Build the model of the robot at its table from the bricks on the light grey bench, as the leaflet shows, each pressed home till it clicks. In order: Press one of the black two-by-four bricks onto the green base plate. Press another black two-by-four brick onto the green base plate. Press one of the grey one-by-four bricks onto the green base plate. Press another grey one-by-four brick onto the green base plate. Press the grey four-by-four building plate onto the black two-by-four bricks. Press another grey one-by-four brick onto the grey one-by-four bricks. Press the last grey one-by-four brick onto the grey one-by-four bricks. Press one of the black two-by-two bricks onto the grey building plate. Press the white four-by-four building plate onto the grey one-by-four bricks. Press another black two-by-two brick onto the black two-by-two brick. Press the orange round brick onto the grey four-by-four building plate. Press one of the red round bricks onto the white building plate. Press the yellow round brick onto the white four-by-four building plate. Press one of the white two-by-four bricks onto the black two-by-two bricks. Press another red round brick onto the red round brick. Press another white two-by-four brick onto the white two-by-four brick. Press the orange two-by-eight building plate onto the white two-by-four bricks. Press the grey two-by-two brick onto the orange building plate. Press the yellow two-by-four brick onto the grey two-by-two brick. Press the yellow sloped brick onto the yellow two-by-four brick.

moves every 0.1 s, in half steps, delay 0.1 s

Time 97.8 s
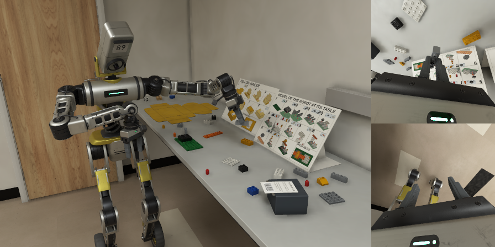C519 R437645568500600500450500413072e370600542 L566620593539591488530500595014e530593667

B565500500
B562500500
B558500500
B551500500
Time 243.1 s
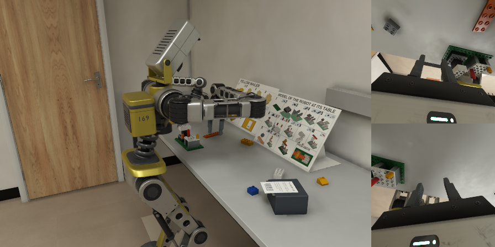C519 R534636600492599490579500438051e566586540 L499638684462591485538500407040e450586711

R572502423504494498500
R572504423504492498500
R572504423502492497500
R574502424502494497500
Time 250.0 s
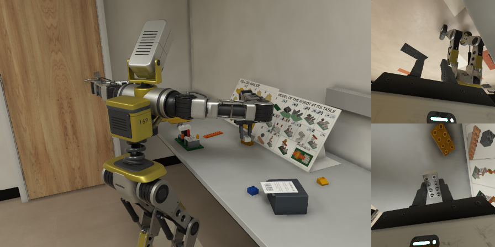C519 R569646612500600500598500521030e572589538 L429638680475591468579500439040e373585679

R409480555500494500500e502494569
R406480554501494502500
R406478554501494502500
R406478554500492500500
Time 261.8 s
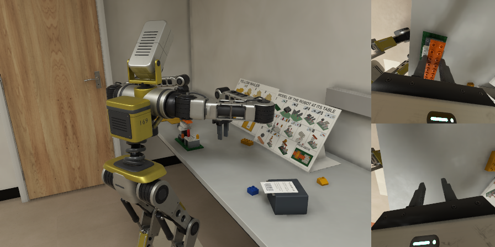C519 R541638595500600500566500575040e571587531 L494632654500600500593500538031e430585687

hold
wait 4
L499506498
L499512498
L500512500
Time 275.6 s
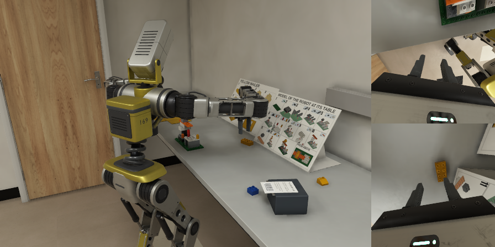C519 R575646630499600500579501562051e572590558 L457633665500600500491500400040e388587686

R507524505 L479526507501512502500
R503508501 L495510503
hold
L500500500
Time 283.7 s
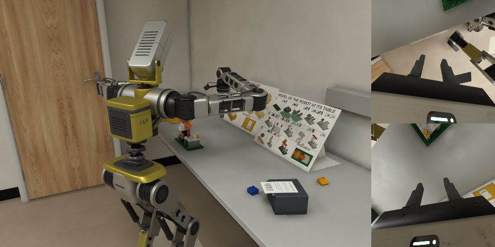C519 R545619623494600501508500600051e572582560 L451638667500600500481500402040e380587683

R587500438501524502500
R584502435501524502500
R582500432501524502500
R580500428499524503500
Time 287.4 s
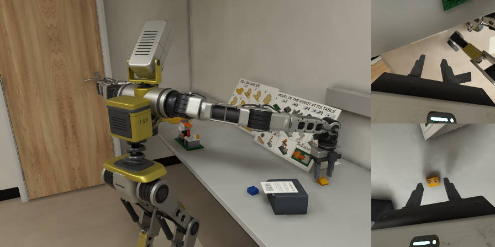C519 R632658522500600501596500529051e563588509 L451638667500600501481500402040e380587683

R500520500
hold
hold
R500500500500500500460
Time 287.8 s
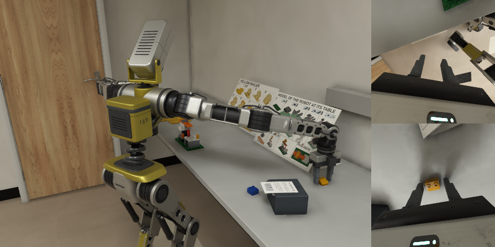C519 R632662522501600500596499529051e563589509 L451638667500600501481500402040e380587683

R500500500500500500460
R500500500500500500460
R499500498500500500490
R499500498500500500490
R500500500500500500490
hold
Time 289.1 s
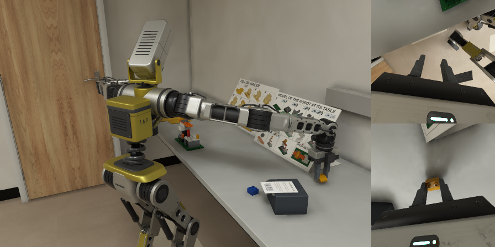C519 R631657524501600500596499529030e562586506 L451633667500600501477501403040e380585683

R427468572 L500458500500508500500
R423470577501498502500
R421474578
R422476580
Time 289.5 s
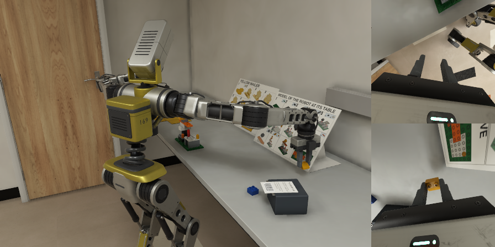C519 R616649538501600500595499530030e556581498 L451623667500600501471501404040e381582683

R422476580
R422476580501498502500
R422478580
R422478580501498502500
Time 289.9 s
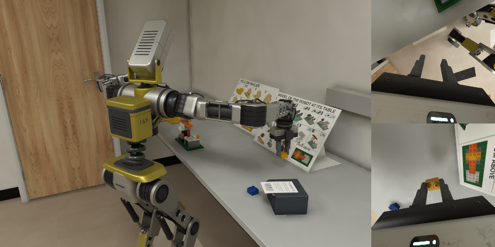C519 R598644554501600500595499531030e555580497 L451623667500600501471500404040e381582683

R422478580
R422478580501498502500
R423478577
R423476577
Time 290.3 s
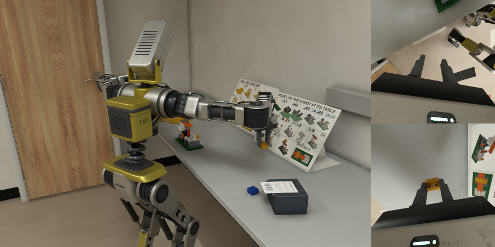C519 R581639571501600500595499532030e559582502 L451624667500600501471500404040e381582683

R424476579500498500500e541520564
R424478579
R424476579499498503500
R421478578499498503500
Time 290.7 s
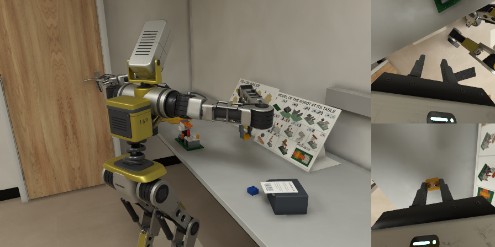C519 R564634588501600500594499533030e567587516 L451624667500600501471500404040e381582683

R421478578
R423476577
R423476577e512498613
R423478577501498502500e504476611
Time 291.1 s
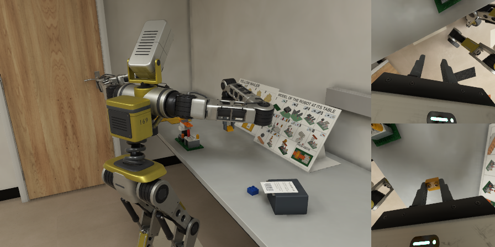C519 R547629604501600500594500534030e572591539 L451624667500600501471501404040e381582683

R421478578e496454608
R424476579e486458609
R424476579502498499500e473470612
R423478577e465462605 L500500500
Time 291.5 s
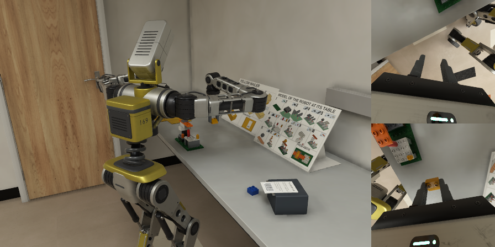C519 R529624621500600500594500535030e571584564 L451623667500600501471501404040e381582683

R423478577501498502500e457458598
R423476577501498502500
R423478577
R423482577
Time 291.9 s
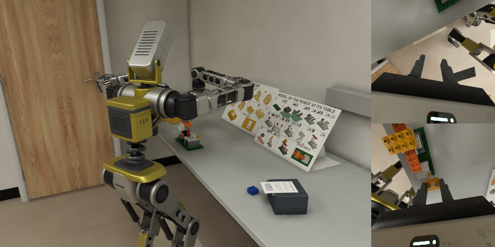C519 R512619637500600499593500536030e561576586 L451623667500600501471500404040e381582683

R428488574
R437498565503498501500
R459516542
R483530518
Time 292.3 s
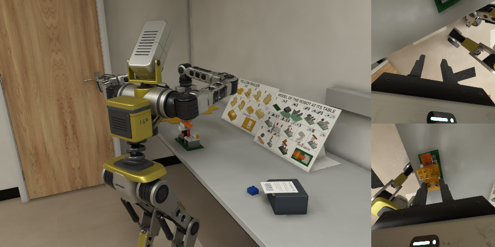C519 R496616652500600500593500537030e546574602 L450623667500600501471501404040e381582683

R498522505
hold
hold
R500500500
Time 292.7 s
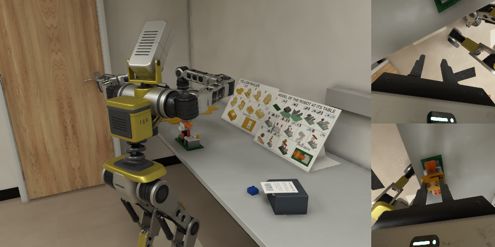C519 R494620655500600500593500537030e544576604 L451623667500600501471500404040e381582683

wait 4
R500506500499500498500
R499512498
R500514500
R502512499
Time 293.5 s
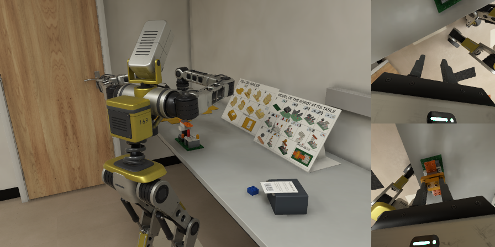C519 R494622654501600500593499537030e544577604 L451623667500600501471500404040e381582683

R502512499
R500516500
R501522497
R501526497
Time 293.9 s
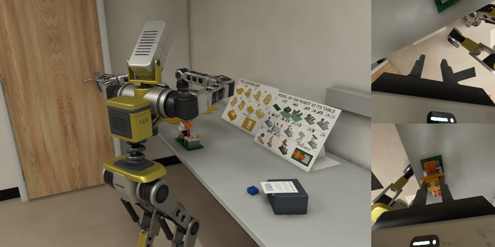C519 R494623654501600501593499537030e544578604 L450623667500600501471501404040e381582683

hold
R501526497497500499500
hold
hold
R502514499e500500500
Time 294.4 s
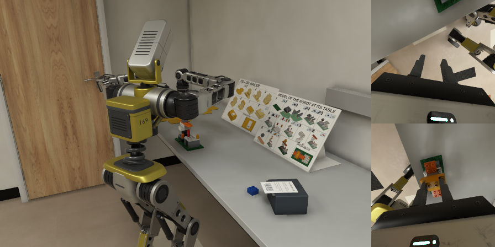C519 R494623654500600501593499537030e545578604 L450623667500600501471501404040e381582683

R502504499497500499510e498492501
R500502500
hold
hold
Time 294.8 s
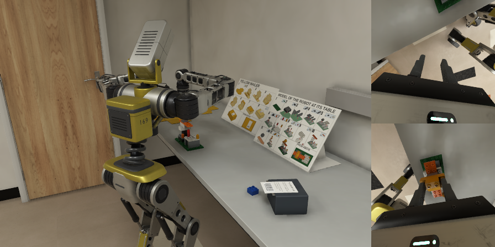C519 R494624654501600500593500537040e544577604 L451624667500600500471500404040e381582683

hold
hold
R500474500500498500500
R500448500500494500500
R500428500500482500500
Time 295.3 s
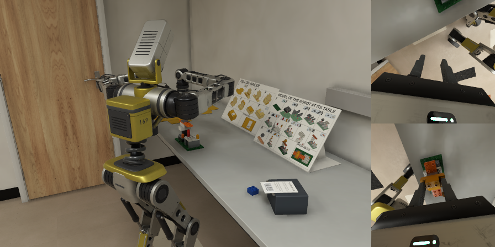C519 R494622654501600500593499538040e544576604 L451623667500600501471500404040e381582683

R500420500500470500530e491448496
R500416500500466500500e488428490
R500418500500466500500e484430491
R500424500498468501500e481438490
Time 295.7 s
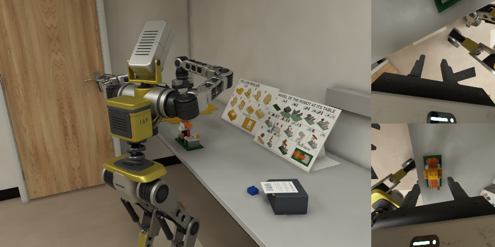C519 R494605655501600500584499555070e542565603 L451623667500600501471500404040e381582683

R500434500498472501500e483450489
R499460498500484500500
hold
hold
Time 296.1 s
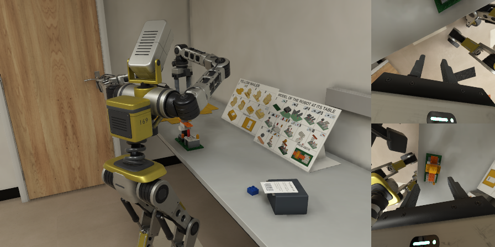C519 R494591654500600500572500570070e539554601 L450623667500600501471500404040e381582683

R501502502500500500500
hold
R500500500
hold
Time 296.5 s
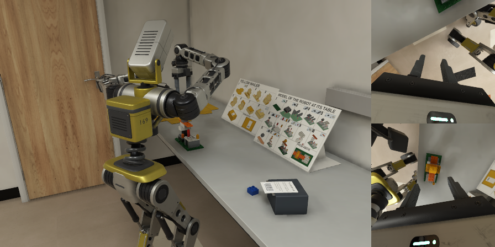C519 R494591654500600500571500570070e539554601 L451623667500600501471500404040e381582683

hold
hold
hold
hold
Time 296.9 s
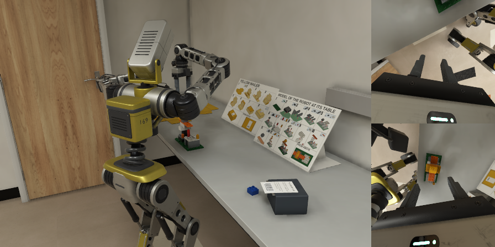C519 R494591654500600500571500570070e539554601 L451623667500600501471500404040e381582683

done
